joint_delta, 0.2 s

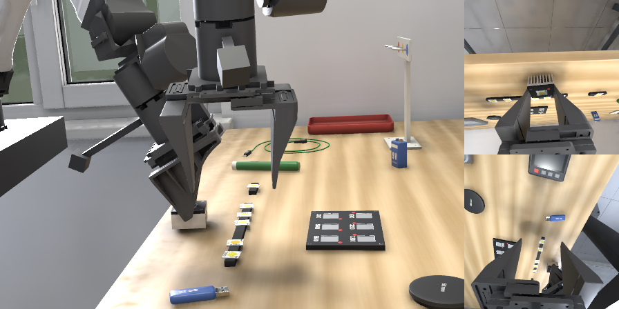R joints 12 46 62 71 82 -77, 511 -226 117, -1 14 -99, -100 1 1, 75. L joints 43 46 85 28 109 38, 441 -13 27, 48 1 -88, 2 100 2, 44. Camera 524 -793 262, -2 98 -21, 100 1 -7

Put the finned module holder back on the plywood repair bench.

R500500500500500500499 L493486490525497490490
